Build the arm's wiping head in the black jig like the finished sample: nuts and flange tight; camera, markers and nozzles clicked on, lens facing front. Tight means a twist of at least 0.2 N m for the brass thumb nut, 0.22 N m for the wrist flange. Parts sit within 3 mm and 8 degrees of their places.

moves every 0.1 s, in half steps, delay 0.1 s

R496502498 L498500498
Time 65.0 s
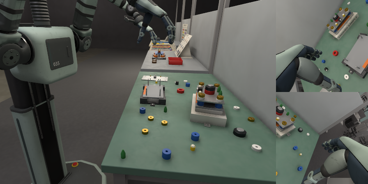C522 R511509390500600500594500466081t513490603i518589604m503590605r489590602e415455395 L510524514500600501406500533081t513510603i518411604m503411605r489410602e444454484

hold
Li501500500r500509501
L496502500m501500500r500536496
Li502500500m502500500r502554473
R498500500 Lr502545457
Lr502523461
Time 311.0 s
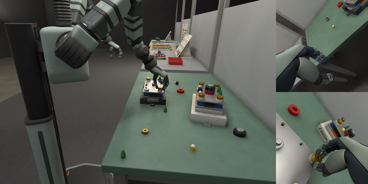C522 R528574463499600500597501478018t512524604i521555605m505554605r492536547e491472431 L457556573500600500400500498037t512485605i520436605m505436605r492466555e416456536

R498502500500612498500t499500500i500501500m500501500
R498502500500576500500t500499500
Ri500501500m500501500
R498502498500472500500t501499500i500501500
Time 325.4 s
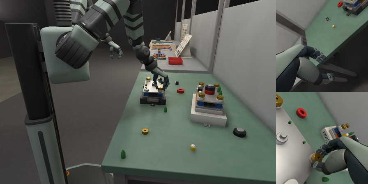C522 R528575463499600500600501493019t513524604i520556605m505555605r492536547e490470429 L457556573500600500400500498037t512485605i520436605m505436605r492466555e416456536

R498500498500596498500t500501500i500501500m500501500
R498500498500560500500t501500500i500501500
R498502498500514500500t501500500i500502500m500501500
R498502496500458500500m500501500e506486474
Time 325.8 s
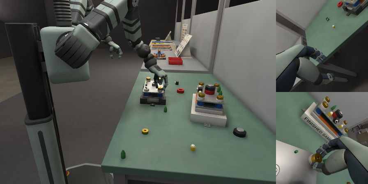C522 R528575463500600500582500442022t513523605i520557605m505557606r492536547e486476442 L457556573500600500400500498037t512485605i520436605m505436605r492466555e416456536

R498502496500416500500t501497500i500504500m500503500
R498502496500396502500t500493500i500505500m500506500r500499503
R500502496502394502500t500494500i500504500r500499504
R500502496502396500500t499496500m500503500r500499504
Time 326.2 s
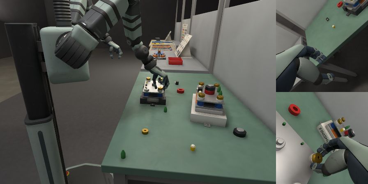C522 R527575463500600499600500497030t513519605i520562605m505561606r492535548e488471433 L457556572500600500400500498037t512485605i520436605m505436605r492466555e416456536

R500502496502396500500r500499505e517484405
R500502496502398500500i500499500m500499500r500499504e508488421
R500498500502402500500r500499504
R500498500502400500500
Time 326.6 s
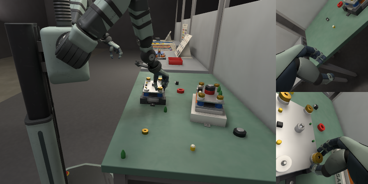C522 R527575463500600500576500565034t513516605i520562605m505562606r492534554e492468414 L457556572500600500400500498037t512485605i520436605m505436605r492466555e416456536

R502502498502396502500
R504502496500394502500
R502502496500392500500
R500502498502392500500
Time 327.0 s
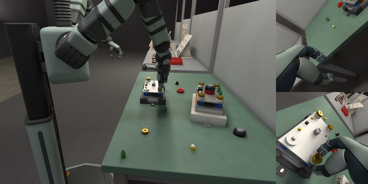C522 R528575463500600500513501599033t513516605i520562605m505562606r492534556e499474401 L457556572500600500400500498037t512485605i520436605m505436605r492466555e416456536

R500502500502394500500
R500502500500396500500
R498502498500394500500
R496502498500394502500
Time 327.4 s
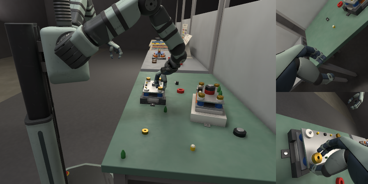C522 R528575463501600500441500581033t513516605i520562605m505562606r492534556e504481407 L457556572500600500400500498037t512485605i520436605m505436605r492466555e416456536

R496502498498396502500t500502500i500498500m500498500
R498502498498396500500t500505500i500495500m500495500
R498502498500400500500t500505500i500495500m500494500
R496502498500434500500t500505500i500495500m500494500
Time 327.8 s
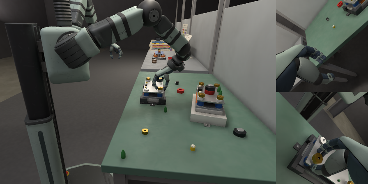C522 R528575463500600500402500517028t513519605i520559605m505559606r492534556e507490422 L457556573500600500400500498037t512485605i520436605m505436605r492466555e416456536

R496502498500474500500t500505500i500495500m500499500
R500500496500496500500t500504500i500498500
Rt500507498i499496499m500496498r500500499
R500502496t501515495i498492497m500490496r500500498
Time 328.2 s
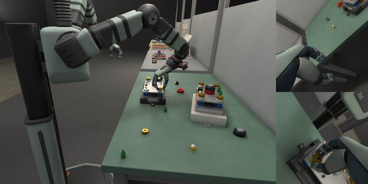C522 R528575463500600500400500497022t513522605i521556606m505557606r492534556e506493428 L457556573500600500400500498037t512485605i520436605m505436605r492466555e416456536

Rt502521492i498488496m500487495r500500497
hold
R498500496500512500500t503524490i498487495m499486494r500500498
R498500496500536500500t502525490i498486495r500500498
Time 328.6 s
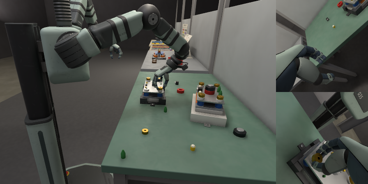C522 R528575463500600500400500498018t513524604i520555605m505555605r492534553e506494428 L457556573500600500400500498037t512485605i520436605m505436605r492466555e416456536

R498500498500556500500r500500498
R498500498500564498500t503525490r500500498
R498500498500564498500t505525490r500500498
R498500498500564500500r500500498
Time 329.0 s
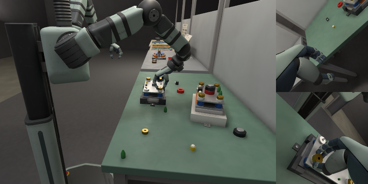C522 R528575463500600500407500536017t510525604i521554605m504555605r492534550e507490421 L457556572500600500400500498037t512485605i520436605m505436605r492466555e416456536

R498500498502554500500
R500500498502528500500
R500500500500508500500t507526489r500501499
hold
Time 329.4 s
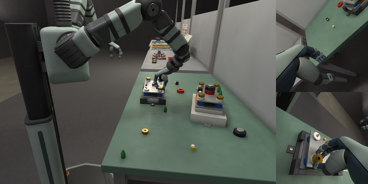C522 R528575463500600500421500562017t510525604i521554605m504555605r492534549e506486414 L457556572500600500400500498037t512485605i520436605m505436605r492466555e416456536

hold
R498500498
R498500498500506500500r500501499
R498500498500518500500e499494480
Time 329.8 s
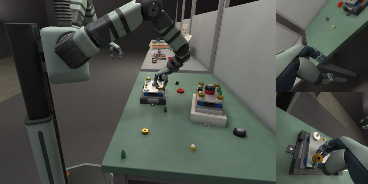C522 R528575463500600500422500562017t511525604i521554605m504555605r492535548e506486414 L457556572500600500400500498037t512485605i520436605m505436605r492466555e416456536

R498500496500528500500
R498500496500530498500
R498500498500530500500
R498500498500530500500
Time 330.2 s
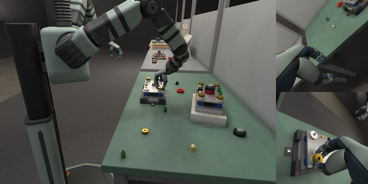C522 R528575463500600500434500575017t510525604i521554605m504555605r492536547e506484411 L457556572500600500400500498037t512485605i520436605m505436605r492466555e416456536

R498500498500532500500t509525489m500486494r500501499
R498500498500532500500
R498500498500528500500
R498500498500520498500
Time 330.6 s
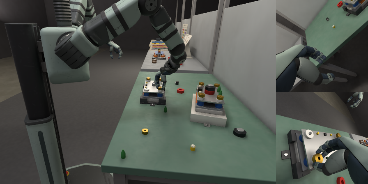C522 R528575463499600500453500588017t511525604i521554605m504555605r492536546e504482407 L457556572500600500400500498037t512485605i520436605m505436605r492466555e416456536

R498500498500512498500
R500500498500510500500
R500500498500512500500
R500500498500512500500
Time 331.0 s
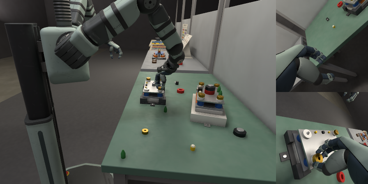C522 R528575463500600500461500592017t511525604i521554605m504555605r492537546e503480405 L457556573500600500400500498037t512485605i520436605m505436605r492466555e416456536

R498500498502510500500
hold
R498500498500502500500
Rt509525489i497486495
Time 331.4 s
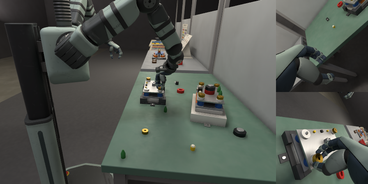C522 R528575463500600500466499594017t511525603i521554605m504555605r492537546e503480404 L457556572500600500400500498037t512485605i520436605m505436605r492466555e416456536

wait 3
R498498498
hold
hold
R498498498500514500500
R500498498500526500500
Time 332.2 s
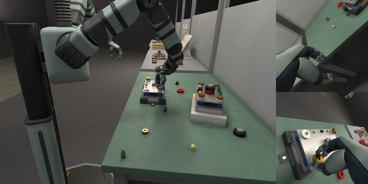C522 R528575463500600500465500594017t512525604i521553605m504555605r492537546e503480404 L457556572500600500400500498037t512485605i520436605m505436605r492466555e416456536

R500498498500532498500
R500500498500532498500
R500500498500532500500
R500498498500534500500t509526489i496486495
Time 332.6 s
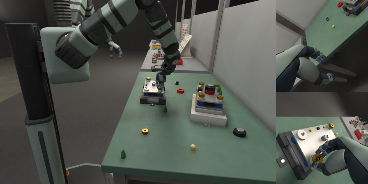C522 R528575463500600500484500599017t512525604i521553605m504555605r492537546e502478402 L457556572500600500400500498037t512485605i520436605m505436605r492466555e416456536

R500498498500534500500
R500498498500530500500
R500500498500520500500
hold
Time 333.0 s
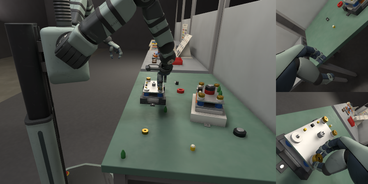C522 R528575463499600500506500600017t512524604i520554605m504555605r492537546e500476401 L457556573500600500400500498037t512485605i520436605m505436605r492466555e416456536

Rt503524490i498488495m500484493
Rt496517493m501484492
R500502496500500500500t492511496i499489497m501485494
Ri499490497
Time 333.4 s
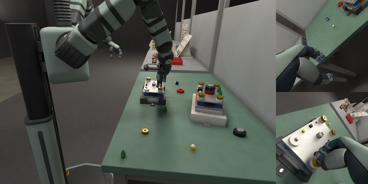C522 R527575464499600500510500600000t524544597i518548603m504551604r492537546e500475401 L457556573500600500400500497037t512485605i520436605m505436605r492466555e416456536

R499502490i499490497
Rt493510495i499489496m498486494
Rt495510495
R503502486500494500500t494504498i499493497m498490495r500499502
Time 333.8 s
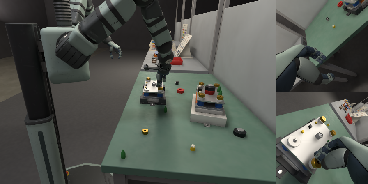C522 R527575465499600501510500600000t524543598i519547604m507549605r492537546e500475401 L457556573500600500400500497037t512485605i520436605m505436605r492466555e416456536

R507502483500488498500t493489504i500504500m499501499r500499504
R507502481t491475506i501514501m499511500r500497506
R509502481t490470506i501515501m500513500r500499505
Rt486466506m499513500r500499505
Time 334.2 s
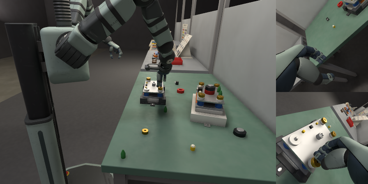C522 R527574464500600501504499600001t524541598i519554605m506555605r492534551e500476401 L456556573500600500400500498037t512485605i520436605m505436605r492466555e416456536

R511510487t484466505i500505500m500506500r500500504
R505514490498498502500t485470502i500501500m500501500
Rt493486501
R496502498t501504500
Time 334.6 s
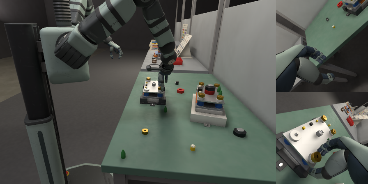C522 R529575462500600500505500600044t508506604i520562605m505563605r492534556e500476400 L457556572500600500400500498037t512485605i520436605m505436605r492466555e416456536

Rt505511501
Rt504510500
hold
Rt501503500
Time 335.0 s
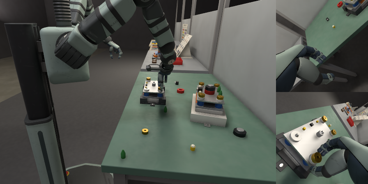C522 R529574462500600500504500600035t512515604i520562605m505562605r492534556e500476400 L456556572500600500400500498037t512485605i520436605m505436605r492466555e416456536

hold
hold
R498502500
hold
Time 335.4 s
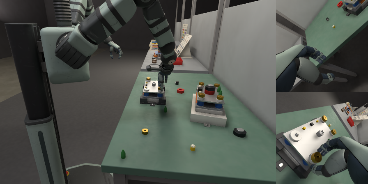C522 R529575463500600500504500600033t512517604i520562605m505562605r492534556e500476400 L457556572500600500400500498037t512485605i520436605m505436605r492466555e416456536

hold
R500502498
hold
R498502498500494500500
R496502498500482500500
R496502498500472500500t500502500i500497500m500498500
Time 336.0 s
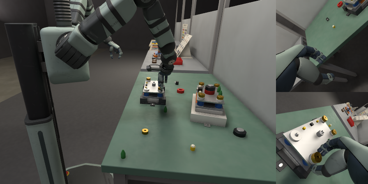C522 R529575463500600500503500600033t512517604i520562605m505562605r492534556e500476401 L457556572500600500400500498037t512485605i520436605m505436605r492466555e416456536

R496502498498468500500t500506500i500494500m500495500
R496502500500472500500t500509500i500491500m500491500
R496502500500484500500t500511500i500489500m500489500
Rt500502500i500497500m500499500
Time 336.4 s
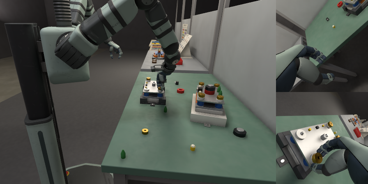C522 R528575463500600500482500598024t512521604i520558605m505558605r492534556e502478403 L457556572500600500400500498037t512485605i520436605m505436605r492466555e416456536

Rt501509497i499497498m500498498r500500499
Rt503521492i498492496m499494496r500500497
Rt503527488i498488495m499489495
R498500498t503525489
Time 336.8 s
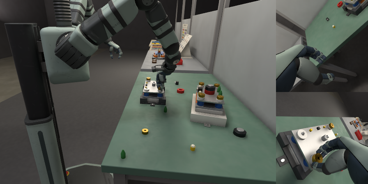C522 R528575463500600500480500598019t512524604i520556605m505556604r492534555e502478403 L457556572500600500400500498037t512485605i520436605m505436605r492466555e416456536

Rt503526489i498484495m500487495r500500498
Rr500500498
R498498500r500500498
Ri498485495r500500498
hold
R498498500r500500498
hold
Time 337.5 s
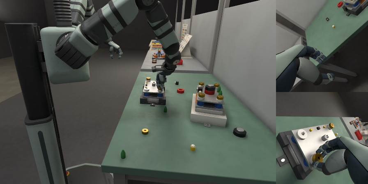C522 R528575463500600500480500598017t512525604i521555605m505555605r492534550e502478403 L457556572500600500400500498037t512485605i520436605m505436605r492466555e416456536

hold
R496498500500510498500r500501498
R496496500500524498500
R498496500500534500500
R498498498500536500500
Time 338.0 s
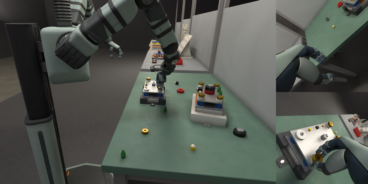C522 R528575463500600499488501599017t511525604i521554605m505555605r492535548e501477402 L457556572500600500400500498037t512485605i520436605m505436605r492466555e416456536

R498498498500536500500t506526489r499501499
R500498498500538500500
R500498498500538500500
R500498498500536498500t510526489m499486494
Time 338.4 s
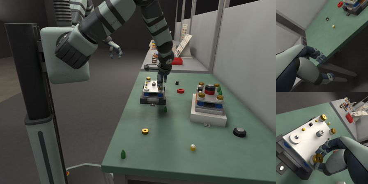C522 R528575463499600500514501599017t507526603i521553605m506556605r491536547e499475401 L457556572500600500400500498037t512485605i520436605m505436605r492466555e416456536

R500498498500524498500
Rt514526489m499485493
R502498496500504500500
Rt516526489
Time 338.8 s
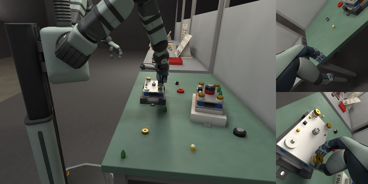C522 R528575463500600500530500595016t505526603i522552605m506557605r491536546e498473402 L457556573500600500400500498037t512485605i520436605m505436605r492466555e416456536

hold
Ri496485494m499488495
R494498498500510500500
R494498498500522500500
